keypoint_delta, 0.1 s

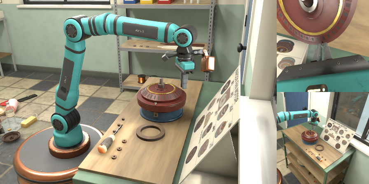R 186 489 1129, 0 100 0, -20 0 98, 9. Base. Camera 620, -1 41 91, 100 4 0

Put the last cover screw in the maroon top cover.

R499505499502501496500501505 B500500500
